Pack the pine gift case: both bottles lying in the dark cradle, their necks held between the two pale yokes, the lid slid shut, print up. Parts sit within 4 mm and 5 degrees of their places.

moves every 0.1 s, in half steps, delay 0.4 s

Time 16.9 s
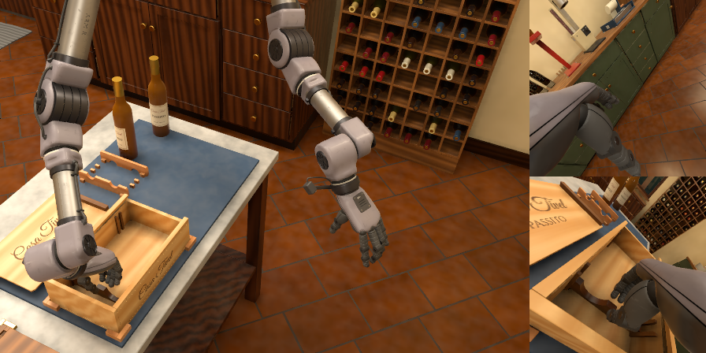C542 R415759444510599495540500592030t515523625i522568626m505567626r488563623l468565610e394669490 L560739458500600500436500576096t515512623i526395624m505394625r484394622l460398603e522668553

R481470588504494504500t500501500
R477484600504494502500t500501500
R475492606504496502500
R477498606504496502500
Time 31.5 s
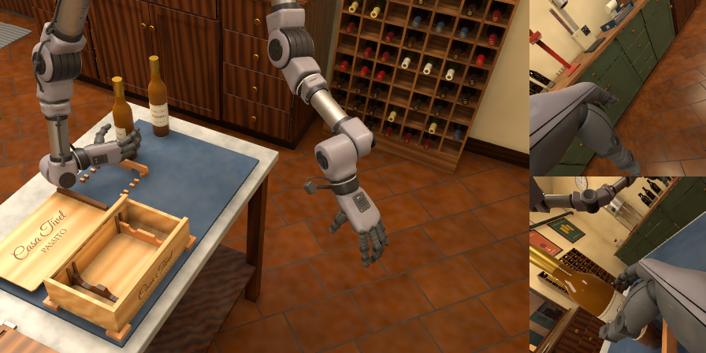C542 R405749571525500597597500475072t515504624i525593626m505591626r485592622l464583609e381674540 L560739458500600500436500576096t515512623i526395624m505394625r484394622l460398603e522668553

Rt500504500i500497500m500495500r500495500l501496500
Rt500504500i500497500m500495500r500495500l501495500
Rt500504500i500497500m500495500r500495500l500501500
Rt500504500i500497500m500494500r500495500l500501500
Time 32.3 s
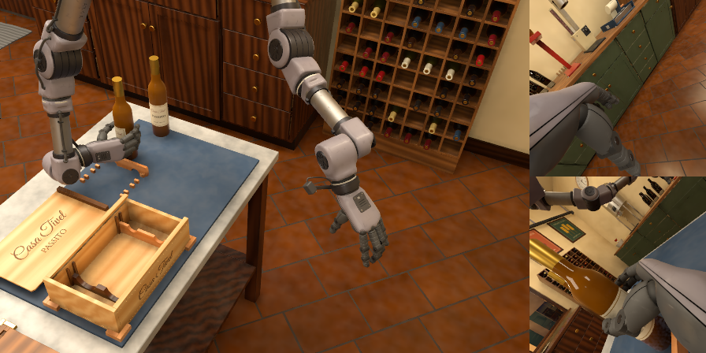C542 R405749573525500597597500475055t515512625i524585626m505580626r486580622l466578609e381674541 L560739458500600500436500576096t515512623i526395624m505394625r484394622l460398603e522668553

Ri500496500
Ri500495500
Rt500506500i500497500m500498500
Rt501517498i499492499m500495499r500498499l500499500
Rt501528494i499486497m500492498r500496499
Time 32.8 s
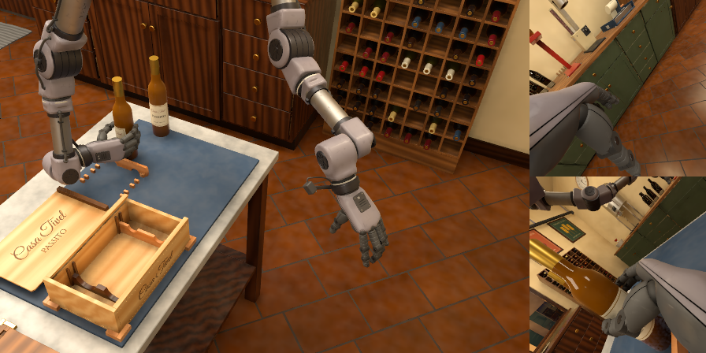C542 R405749573525500597597500475054t515511624i523580626m505580625r486580622l466577609e381674541 L560739458500600500436500576096t515512623i526395624m505394625r484394622l460398603e522668553

Rt502530494i499484497m500491498
Rt502531493i499481496m500489498r500496500l500498500
hold
Rr500496500
Rr500496499l500498500
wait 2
R502492498498500500500
R506482497498502500500
R515464492496506498500
R528448483492508497500t505531493i499484497r500496500l500498500
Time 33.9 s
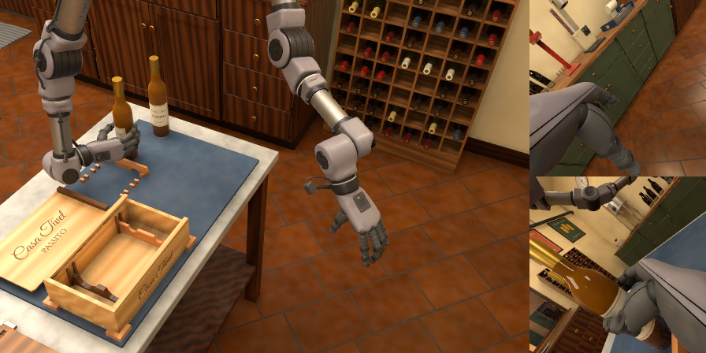C542 R405749573525500597597500475049t515514624i523578625m505578625r486579621l466577609e381674541 L560739458500600500435500576096t515512623i526395624m505394625r484394622l460398603e522668553

R539434470486512497500
R551430457483516494500
R552434445478518496500
R553438433474520495500
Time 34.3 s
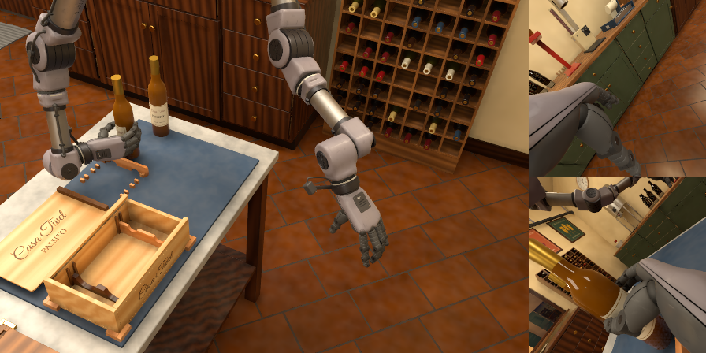C542 R408744571527503596596498473049t513514624i523577625m505578625r486579621l466577609e371666548 L560739458500600500436500576096t515512623i526395624m505394625r484394622l460398603e522668553

R548446423472520497500t506532492l499498500
R541456418470518499500
R535464411468516501500l499498500
R532472407468516501500i499483497l499498500
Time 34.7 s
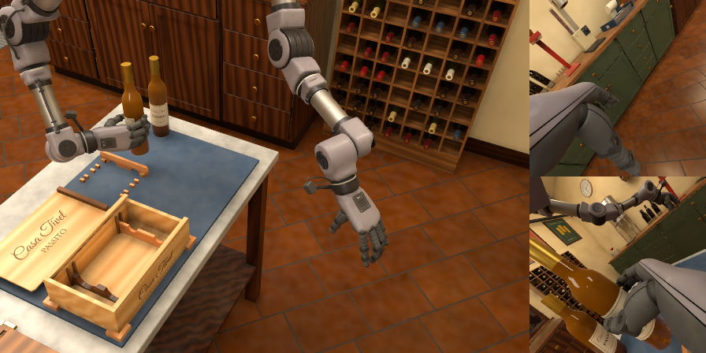C542 R419731560537517591593491464049t514514624i523577625m505578625r486579622l466576609e357653549 L560739458500600500436500576096t515512623i526395624m505394625r484394622l460398603e522668553

R526480406468516503500l499498500
R522484404465514504500r500496500l499498500
R516490401465514504500l499498500
R513496399465514506500l499498500
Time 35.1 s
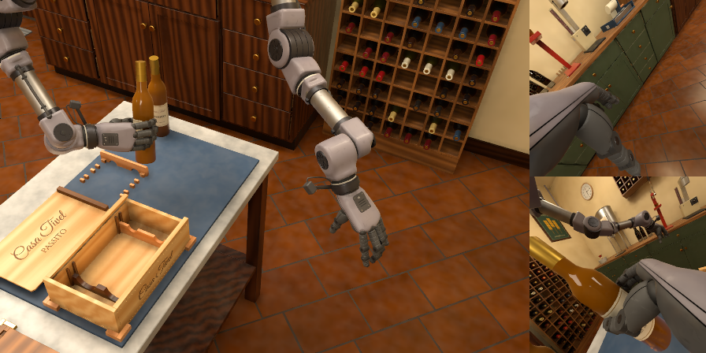C542 R429723539549540578587480455049t515514624i523577625m505578625r486578622l466575609e348644537 L560739458500600500436500576096t515512623i526395624m505394625r484394622l460398603e522668553

R508502400467512507500r500496499l499498500
R507504396465512506500l499498500
R505510398465512508500t503532492r500496499l499498500
R502514400465510510500l499498500
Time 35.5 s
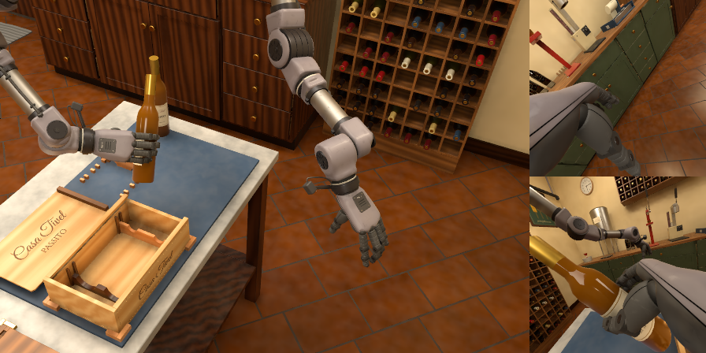C542 R432721520553557563584473453049t516514625i523578625m505578625r486578622l466575609e345637521 L560739458500600500435500576096t515512623i526395624m505394625r484394622l460398603e522668553

R500516401465510508500l499499500
R496520401465510508500l498499500
R494526401465512510500l498499500
R492530403465512512500l498499500
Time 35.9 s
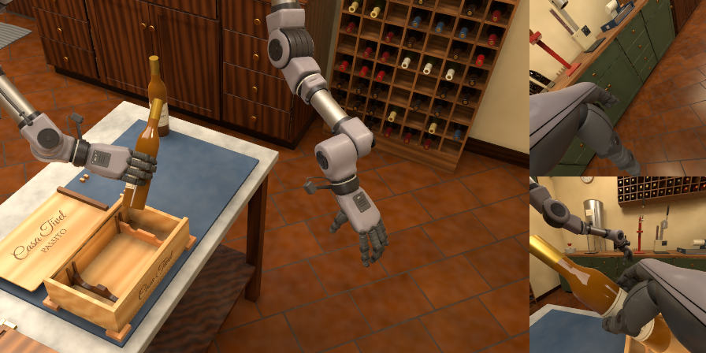C542 R433724498553574542582467454049t516514625i523577625m505577625r487577622l466574609e346634508 L560739458500600500436500576096t515512623i526395624m505394625r484394622l460398603e522668553

R491532411465510510500l498499500
R491536415465510510500l498499500
R492538425467510511500t502532492l498499500
R493536437469508509500l498499500
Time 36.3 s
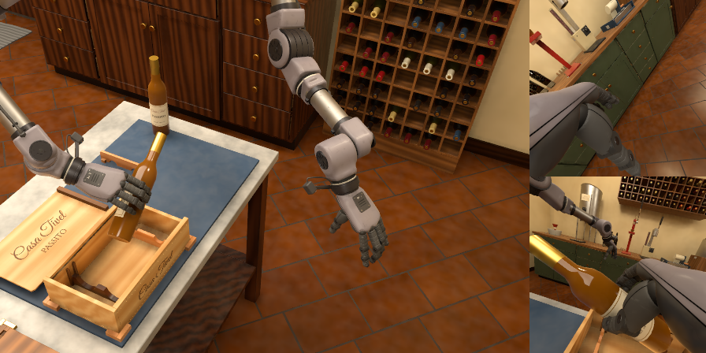C542 R432731473548586514582461457049t516513625i523577625m505577625r487577622l466574609e348637505 L560739458500600500435500576096t515512623i526395624m505394625r484394622l460398603e522668553

R493530455475506507500l498499500
R495522469483506504500l498499500
R498510484492504503500l498499500
R499500494496502502500l498499500
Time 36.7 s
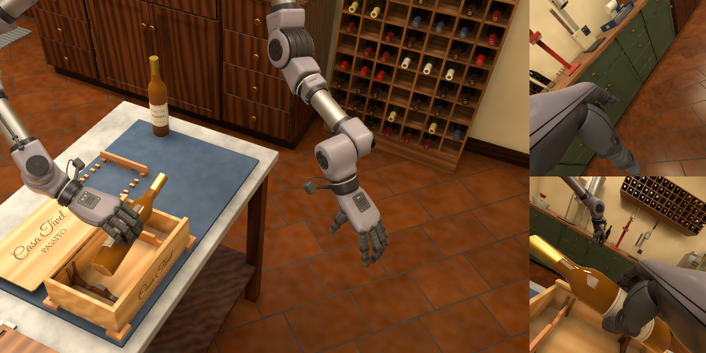C542 R430738458543590493582458461049t516513625i523577625m505577625r487577622l466574609e353646508 L560739458500600500435500576096t515512623i526395624m505394625r484394622l460398603e522668553

Ri499484497l498499500
Rl498499500
Rt501532492l498499500
Rl498499500
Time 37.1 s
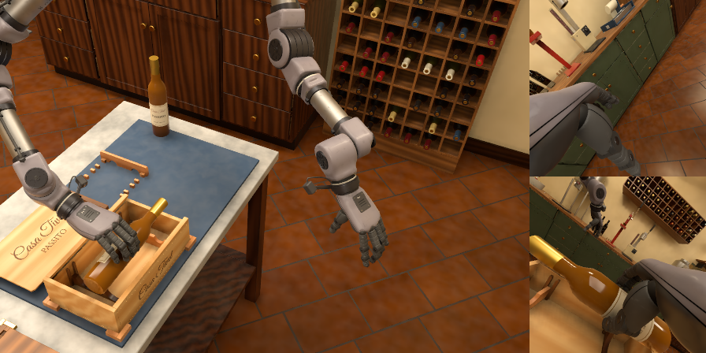C542 R429743452540590482582456463049t516513625i523577625m505577625r487577622l466574609e356650509 L560739458500600500435500576096t515512623i526395624m505394625r484394622l460398603e522668553

Rl497499500
Ri499484497l497499500
R500498500i499484497l497499500
R500506500496498498500i499484497l497499500
R500516500494498495500i499484497l497499500
R500528500494500495500i499484497l497498500
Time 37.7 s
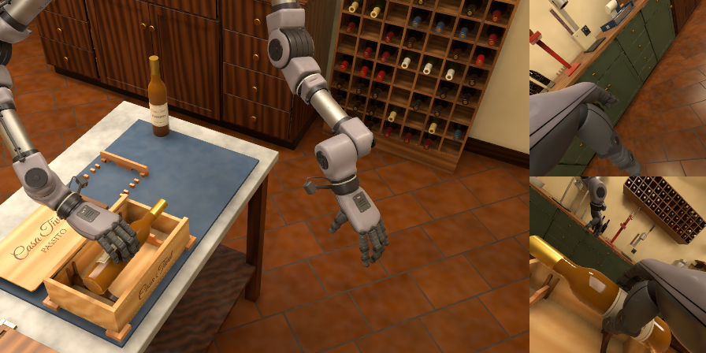C542 R429743452540590482582456463049t516513624i523577625m505577625r487577622l466574609e355650509 L560739458500600500436500576096t515512623i526395624m505394625r484394622l460398603e522668553

R500540500492500495500i499484497l497498500
R500550500494500495500i499484497l497499500
R500552500i499484497l497499500
R500548500498500500500i499484497l497499500
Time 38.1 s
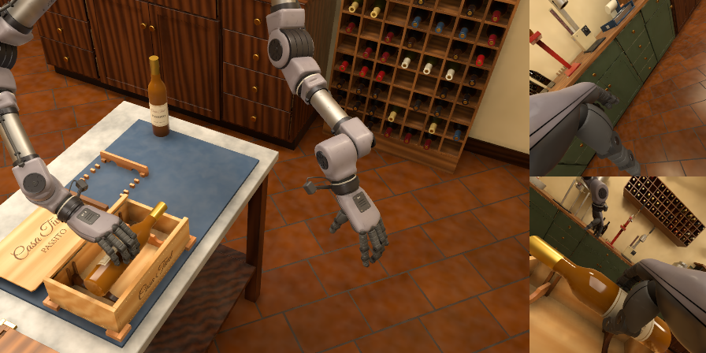C542 R429749453543588478581452465049t516513624i523577625m505577625r487577622l466574609e359655511 L560739458500600500435500576096t515512623i526395624m505394625r484394622l460398603e522668553

R500542498i499484497l497499500
R502532498i499484497l497499500
R502524498i499484497l497499500
R500512498i499484497l497499500
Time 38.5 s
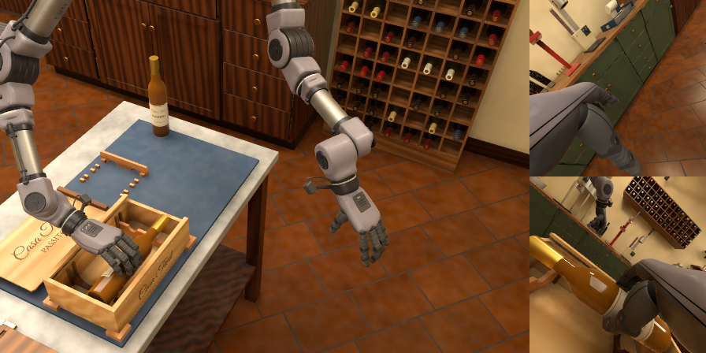C542 R430759453544586477580450466049t516513624i523577625m505577625r487577622l466574609e369665512 L560739458500600500435500576096t515512623i526395624m505394625r484394622l460398603e522668553

R500506498i499484497l497498500
R498502498i499484497l496499500
Ri499484497l500498501
hold
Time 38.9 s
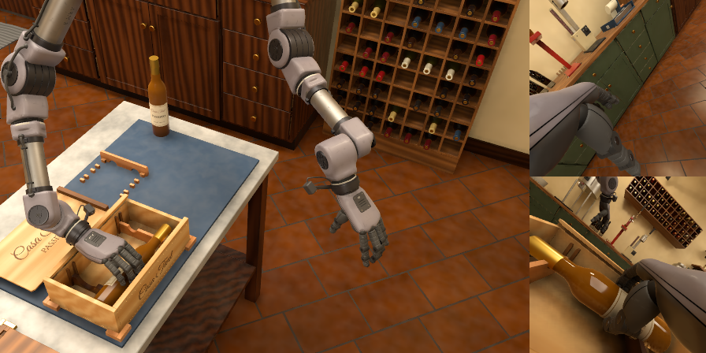C542 R430765453544586476580450466049t516513624i523577625m505577625r487577622l466574609e375669511 L560739458500600500435500576096t515512623i526395624m505394625r484394622l460398603e522668553

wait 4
R498502500t500523496i500489498m500493498r500498500l500499500
Rt500507500i500497500m500498500r500499500l500499500
Rt500499500i500501500m500501500r500501500l500501500
R498500500
R494498503t500499500m500501500r500501500l500501500
R485494505i500501500r500501500l500501500
R475482511t500497500i500503500m500503500r500503500l499504500
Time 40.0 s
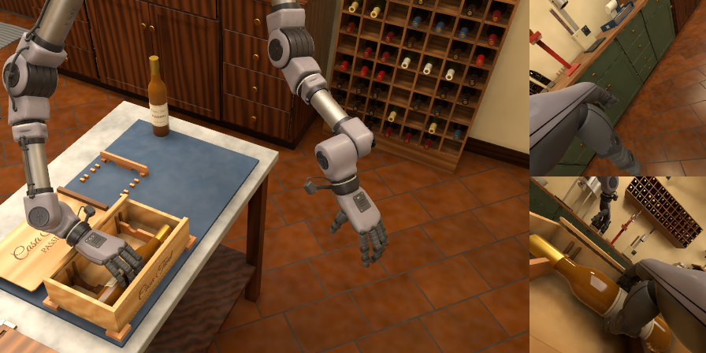C542 R430766452544586476580450466050t516513625i523578625m505578626r486578622l466574610e376669511 L560739458500600500435500576096t515512623i526395624m505394625r484394622l460398603e522668553

R466468515t500494500i501506500m500506500r499507500l498509500
R472454513t499493500i501509500m500510499r499510500l497512500
R491444505t499492500i501511500m500511499r499511500l498511499
R502436502502498498500t499492500i501510500m500510500r499510500l498509498
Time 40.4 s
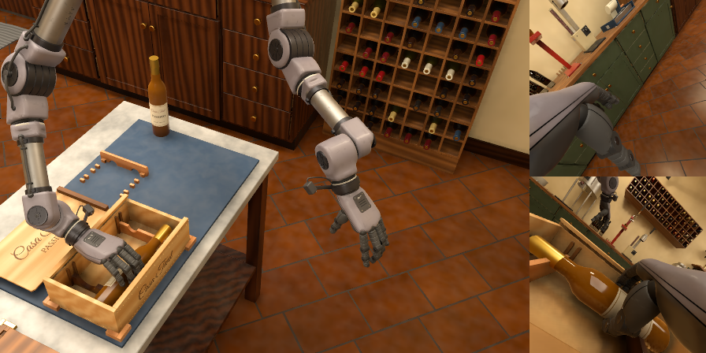C542 R428764453544587476580450466056t516511625i524582625m505582626r486580622l466576610e372667512 L560739458500600500435500576096t515512623i526395624m505394625r484394622l460398603e522668553

R501432506506498499500t500490500i501509500m500509500r499510500l498509497
R498440520514496497500t500492500m500506500l498507497
R498452534520492498500
R497466550526490497500
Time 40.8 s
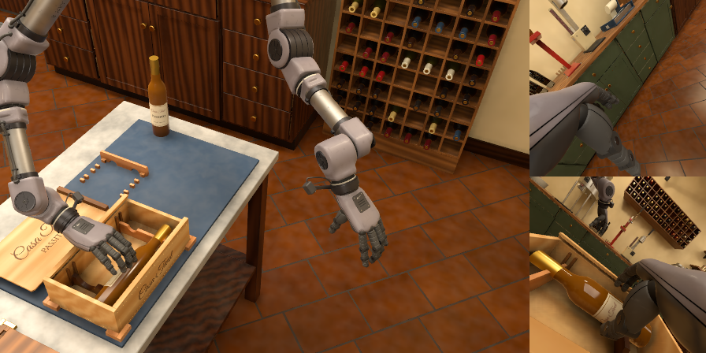C542 R424752455544587477580451466077t515502625i525594626m505594625r485593622l463590609e360657513 L560739458500600500436500576096t515512623i526395624m505394625r484394622l460398603e522668553

R491482563530488497500
R490490579534486498500
R491492590536486498500
R492496592536488498500
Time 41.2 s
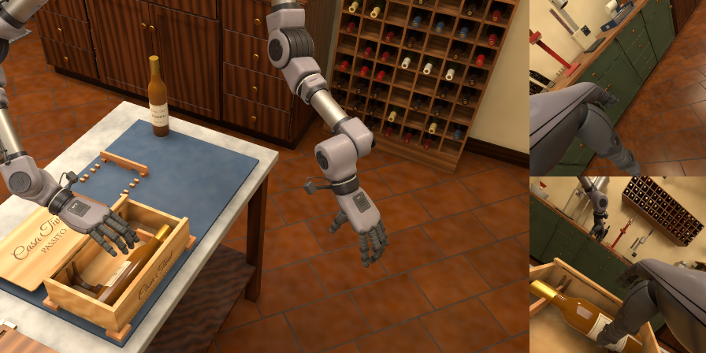C542 R424741463546589492581455463091t515494625i525600626m505599625r485600622l461597606e352645509 L560739458500600500436500576096t515512623i526395624m505394625r484394622l460398603e522668553

R492498596536488498500
R492500600536486498500
R491502602536486498500
R493504602536488498500
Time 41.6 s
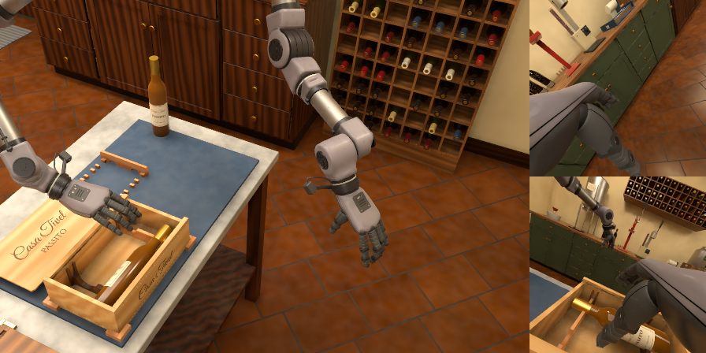C542 R422739480546587516584462461091t515494625i525600626m505600625r484600622l461597606e348640512 L560739458500600500436500576096t515512623i526395624m505394625r484394622l460398603e522668553

R493506602536488500500
R496508600536488500500
R497512602536488498500
R497514604536488498500
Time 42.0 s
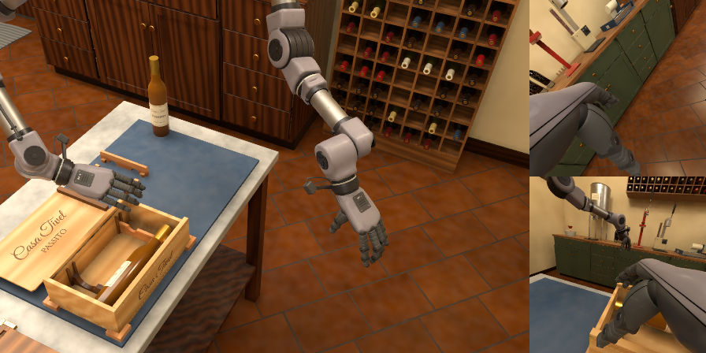C542 R420739503545578543587472460091t515494625i525600626m505600625r484600622l461597606e347642520 L560739458500600500436500576096t515512623i526395624m505394625r484394622l460398603e522668553

R497514606536486498500
R499516604536488498500
R501520603536488498500
R503520603534488498500
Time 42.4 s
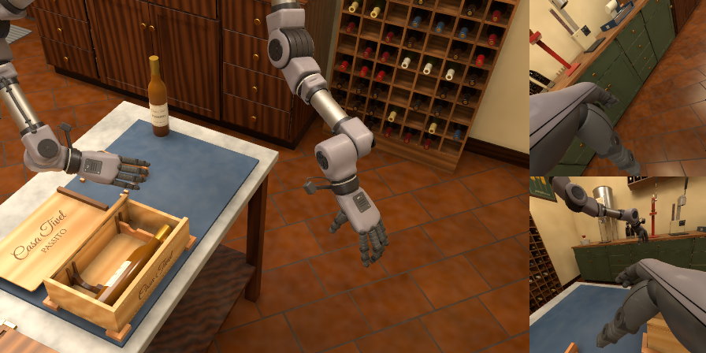C542 R419741529541560569591483461091t515494625i525600626m505600625r484600622l461597606e351649534 L560739458500600500435500576096t515512623i526395624m505394625r484394622l460398603e522668553

R505522603534488498500
R505524603536488498500
R509526604536490498500
R512524600534490498500
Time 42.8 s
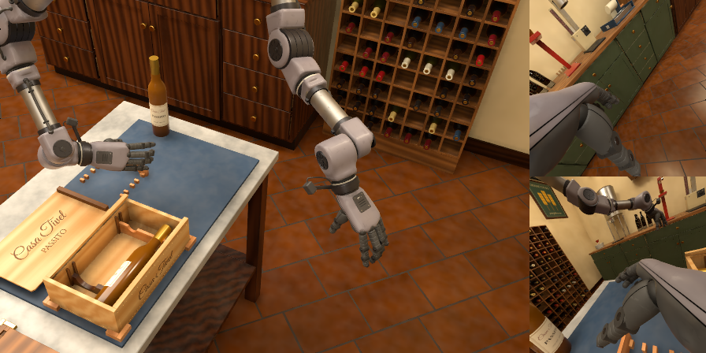C542 R419744553535538586594491466091t515494625i525600626m505600625r484600622l461597606e361658547 L560739458500600500435500576096t515512623i526395624m505394625r484394622l460398603e522668553

R511520588528490497500
R511514566522492498500
R509510547516494500500
R505506525
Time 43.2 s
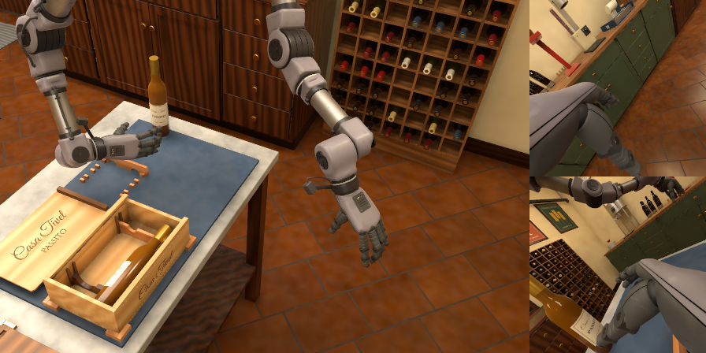C542 R420748576529512595596498471091t515494625i525600626m505600625r484600622l461597606e376668555 L560739458500600500435500576096t515512623i526395624m505394625r484394622l460398603e522668553

hold
R500502500500498500500
hold
R502500500
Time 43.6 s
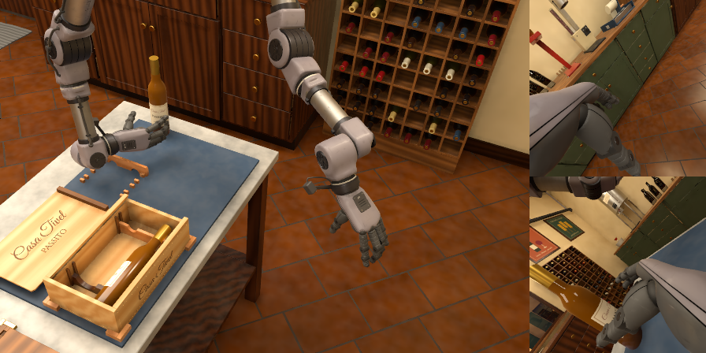C542 R422750587525500597597500475091t515494625i525600626m505600625r484600622l461597606e386673555 L560739458500600500435500576096t515512623i526395624m505394625r484394622l460398603e522668553

hold
hold
hold
R503498512i500499500m500498500r500499500
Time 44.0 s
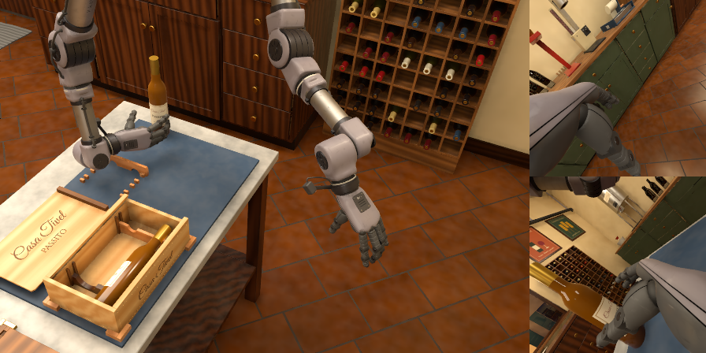C542 R422750588524499597597500476091t515494625i525600626m505600625r484600622l461597606e386673554 L560739458500600500436500576096t515512623i526395624m505394625r484394622l460398603e522668553

R507496525498502500500t500504500i500495500m500495500r500496500l500498501
R512498539m500495500
R511500547i500496500m500495500r500496500l501497501
R511500547t500503499i500496499m500495500r500496500l501496502
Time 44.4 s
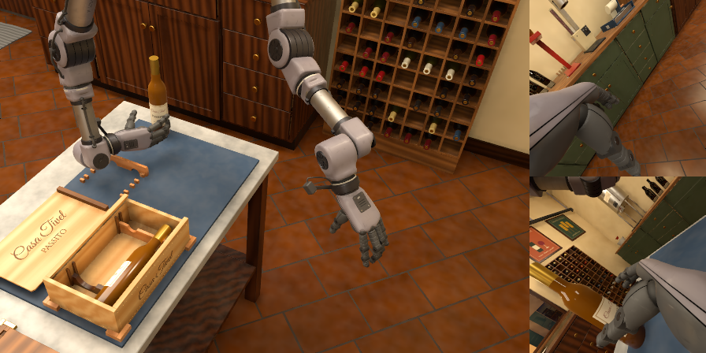C542 R422749589525500597597500475090t515494625i525599626m505599625r485599622l461597606e386673555 L560739458500600500436500576096t515512623i526395624m505394625r484394622l460398603e522668553

R512500543t500503500i500496500m500495500r500496500l501498501
R507500531t500504500i500495500m500495500r500496500l501498501
R504500519t500505500i499494500m500495500r500496500l501498501
R501500508m500495500r500496500l501496501
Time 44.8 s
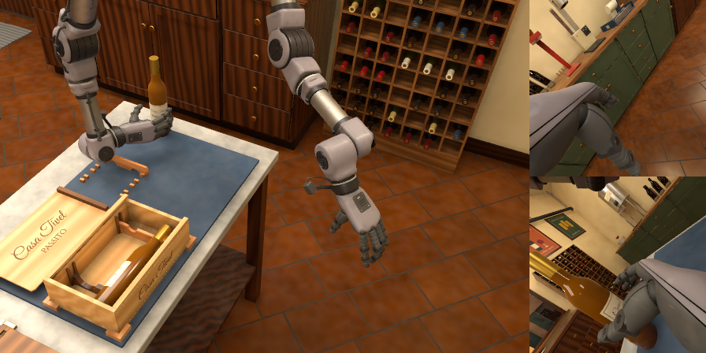C542 R425749598525500597597500475080t515498625i525593626m505593625r485594622l462594607e389672560 L560739458500600500435500576096t515512623i526395624m505394625r484394622l460398603e522668553

Rt500504500i500495500m500495500r500496500l501496501
Rt500504500i499495500m500495500r500495500l501496501
Rt500504500i499495500m500495500r500496500l501495500
Rt500504500i500495500m500495500r500495500l501494500
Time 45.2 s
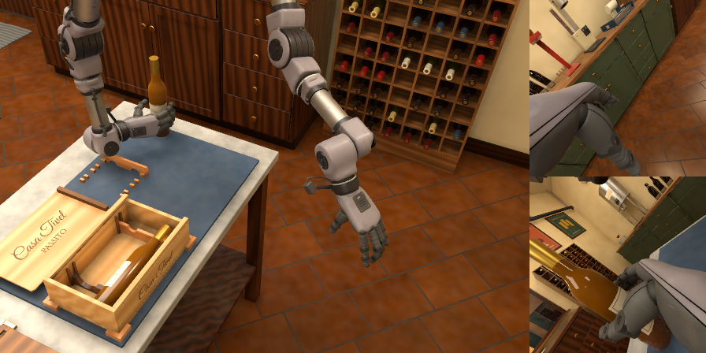C542 R426749603525500597597500475067t515504625i524586625m505586625r485589622l463589609e390672562 L560739458500600500435500576096t515512623i526395624m505394625r484394622l460398603e522668553

Rt499504500i500495500m500495500r500495500l501495500
Rt499504500i500495500m500495500r500495500l501495500
Rt500504500i500495500m500495500r500495500l501494500
Rt500504500i500500501m500501500r500495500l501495500
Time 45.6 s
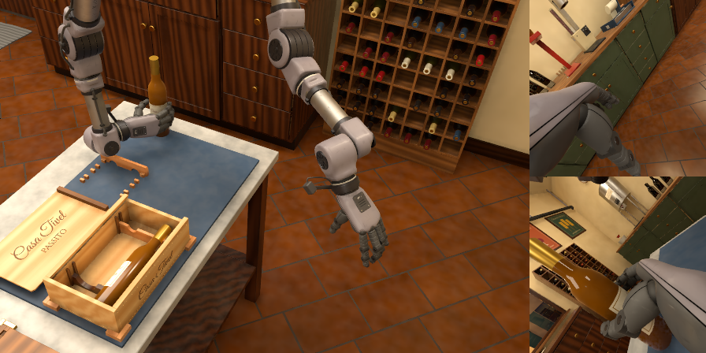C542 R426749603525500597597500475057t516508625i524581625m505580625r486584622l464583609e390672562 L560739458500600500436500576096t515512623i526395624m505394625r484394622l460398603e522668553

Rt500504500i500501500m500501500r500495500l501495500
Rt500505499i500497499m500497499r501493500l501495500
Rt501516498i499490498m500493499r500497499l500499500
Rt502527494i499485497m500491498r500495499l500498500
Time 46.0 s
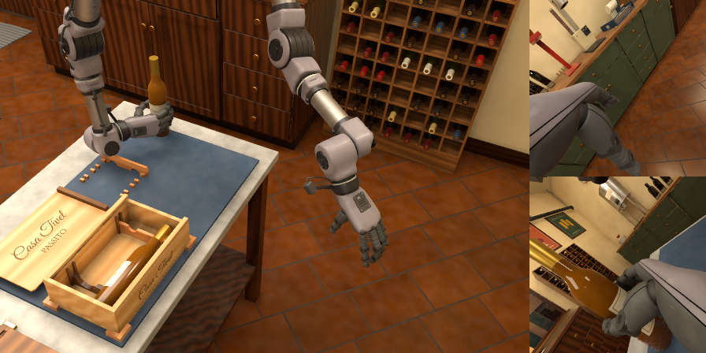C542 R426749603525500597597500475050t515512625i523578626m505578626r486578622l466576609e390672562 L560739458500600500436500576096t515512623i526395624m505394625r484394622l460398603e522668553

Rt502531493i499485497r500495499l500498500
Rt502531493i499484497m500490498r500495499
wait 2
R498492496t503531493
R499480488498498502500
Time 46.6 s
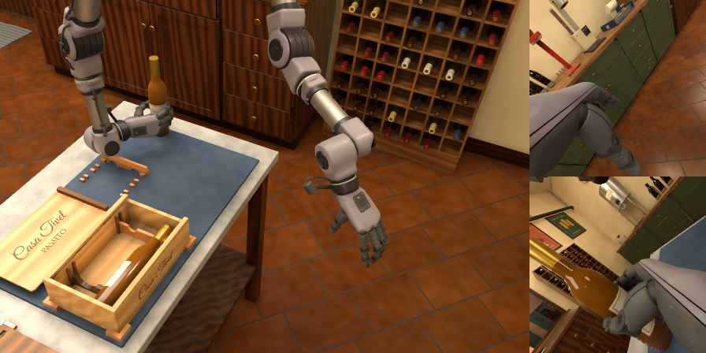C542 R426749603525500597597500475046t515515624i523575625m505576625r487577622l466575609e390672562 L560739458500600500436500576096t515512623i526395624m505394625r484394622l460398603e522668553

R503464474492496503500
R506452458487496505500
R507442436481496508500
R509440418477494510500
R508442406473494511500
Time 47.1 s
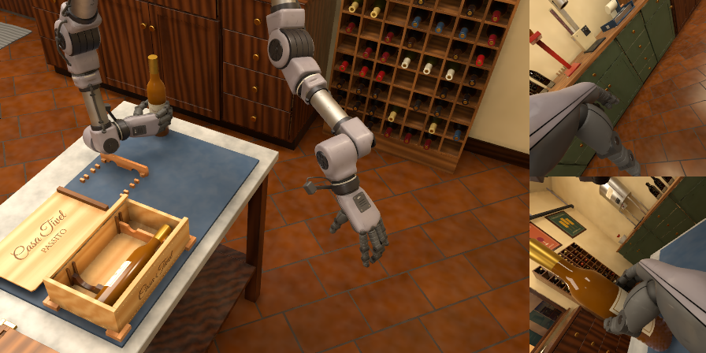C542 R426746600523504597597500477046t514514624i523575625m505576625r487576622l466575609e385667567 L560739458500600500436500576096t515512623i526395624m505394625r484394622l460398603e522668553

R508450402471494511500
R506458402473496509500
R505462398471496509500
R501468396471496511500
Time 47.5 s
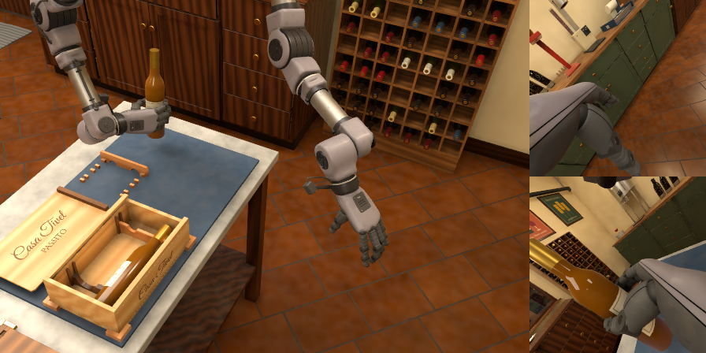C542 R427733580516526595598505482046t514514624i523575625m505576625r487576622l466575609e370655571 L560739458500600500436500576096t515512623i526395624m505394625r484394622l460398603e522668553

R501472396471498511500t505532493l499498500
R499478397469500511500
R497482395467500511500
R495486393467500511500l499498500
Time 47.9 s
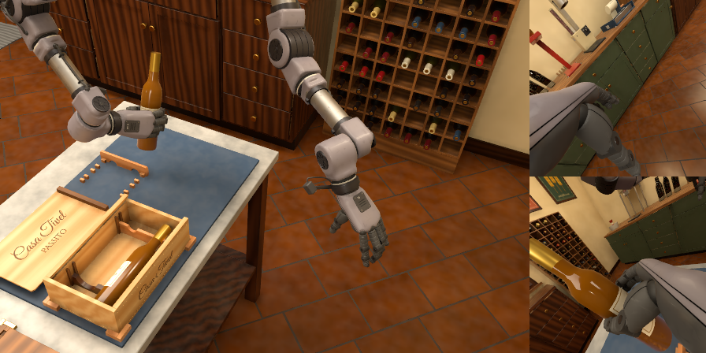C542 R427727557510547588598509484046t514514624i523575625m505576625r487576622l466575609e357648559 L560739458500600500436500576096t515512623i526395624m505394625r484394622l460398603e522668553

R493490393467500511500l499498500
R491496392469502509500l499498500
R491500392467502509500l499498500
R489506392465504510500l499498500
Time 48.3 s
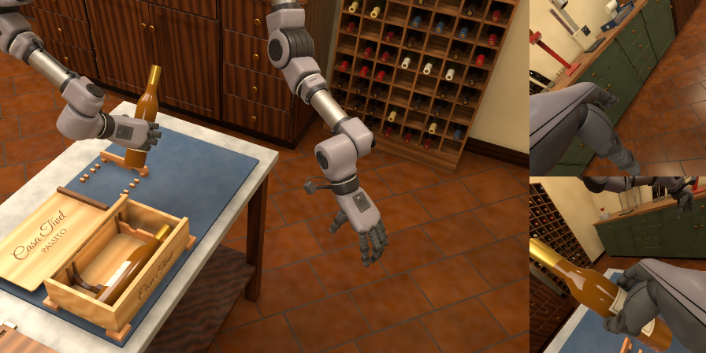C542 R426724534504568573597514482046t515515624i523575625m505576626r487576622l466575609e347641539 L560739458500600500435500576096t515512623i526395624m505394625r484394622l460398603e522668553

R487510392467504511500l499498500
R485514394467504509500l499498500
R485516392465504508500t503531492l499498500
R483520396465504508500l499498500
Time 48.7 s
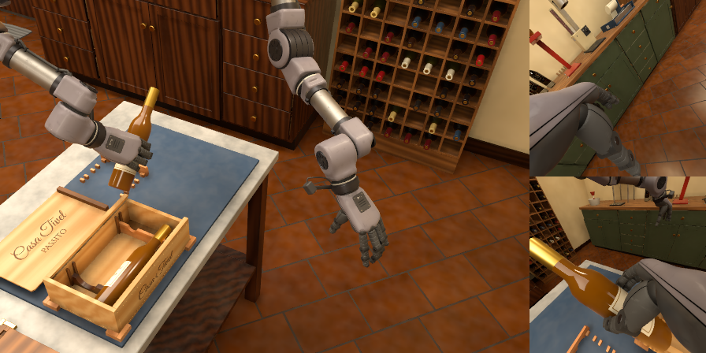C542 R424725514500582558596516477046t515515624i523575625m505576626r487576622l466575609e343633520 L560739458500600500436500576096t515512623i526395624m505394625r484394622l460398603e522668553

R481526397467506507500l499498500
R479530397467506507500l499498500
R479534397467506507500l499498500
R480536407469506507500m500490497l499498500
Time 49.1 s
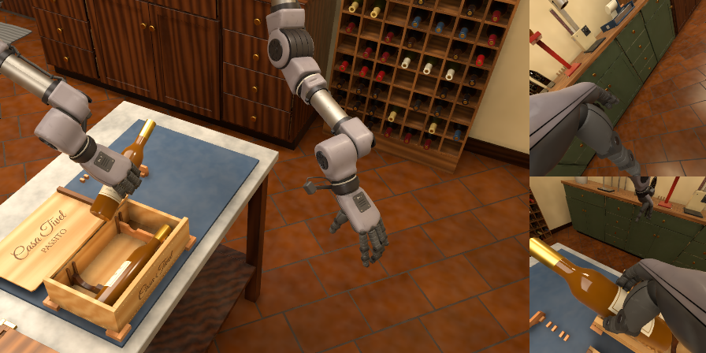C542 R420730489496594535594516469046t516515624i523575625m505576626r487576622l466574609e344631511 L560739458500600500436500576096t515512623i526395624m505394625r484394622l460398603e522668553

R480534420473506505500l499498500
R484528438477504504500t502531492l499498500
R489520455483504504500l499498500
R493510473490502503500t501531492l499498500
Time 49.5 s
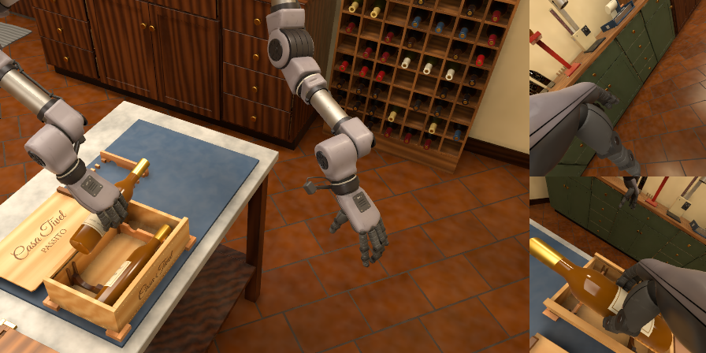C542 R415739468492599514592512462046t516515624i523575625m505576626r487576622l466574609e347640514 L560739458500600500435500576096t515512623i526395624m505394625r484394622l460398603e522668553

R497502488l499498500
Rl499498500
Rl499498500
Rl499498500
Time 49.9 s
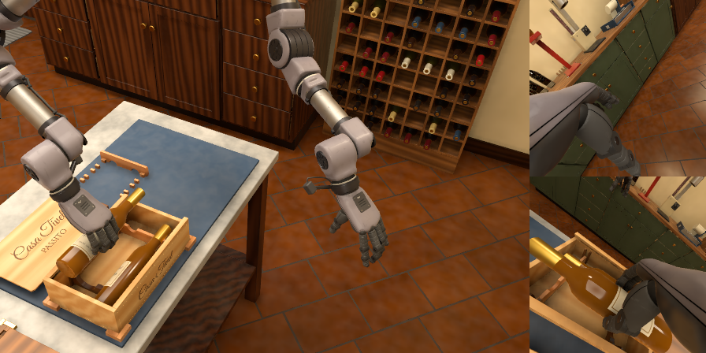C542 R413743460491599505591511459046t516515624i523575625m505576625r487576622l466574609e351646517 L560739458500600500435500576096t515512623i526395624m505394625r484394622l460398603e522668553

Rl499498500
Rt500531492l499498500
Rl499498500
Rl499498500
Rl499498500
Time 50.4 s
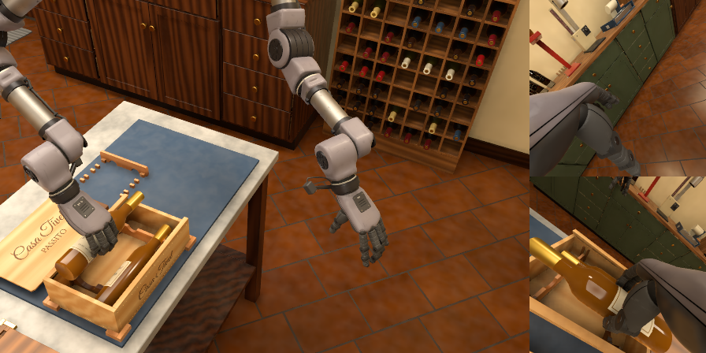C542 R413743460491599505591510459046t516515624i523575625m505576625r487576622l466574609e351647517 L560739458500600500436500576096t515512623i526395624m505394625r484394622l460398603e522668553

Rl499498500
R500494496l499498500
Rl499497500
Rl499497500
Rl499498500
Rl499498500
R498502500l499498500
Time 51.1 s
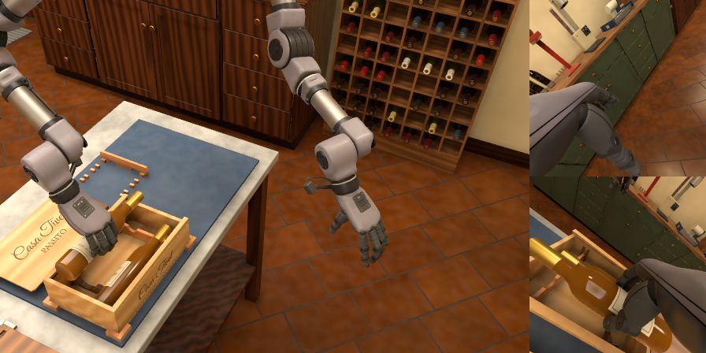C542 R413743459491599505591510459046t515515624i523575625m505576626r487576622l466574609e351647517 L560739458500600500436500576096t515512623i526395624m505394625r484394622l460398603e522668553

R498510500l499497500
R500522500498498498500l499497500
R502532500l499498500
R500542502500498500500l499498500
R500552500500498500500l499498500
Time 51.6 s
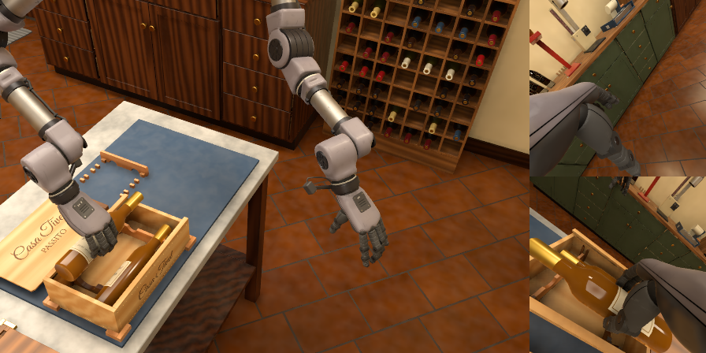C542 R413745460491599504591510459046t515515624i523575625m505576625r487576622l466574609e352648518 L560739458500600500435500576096t515512623i526395624m505394625r484394622l460398603e522668553

R500552500l499497500
R498548500r500496500l499497500
R496538500l499497500
R498526500l499498500
